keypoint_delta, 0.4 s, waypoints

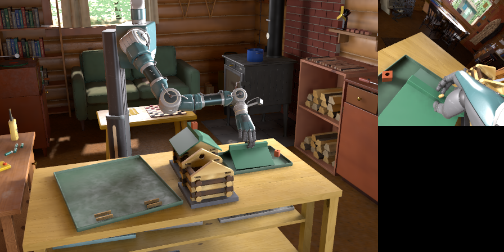R 259 724 1757, 0 100 0, 24 0 -97, 25, tips 15 27 124, 24 66 126, 7 66 125, -10 40 66, -21 39 60. Base. Camera 810, -1 34 94, 100 2 0

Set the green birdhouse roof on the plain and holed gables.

R500501500503500487496500514t500505500i500494500m500492500r500500500l501500500 B500500500
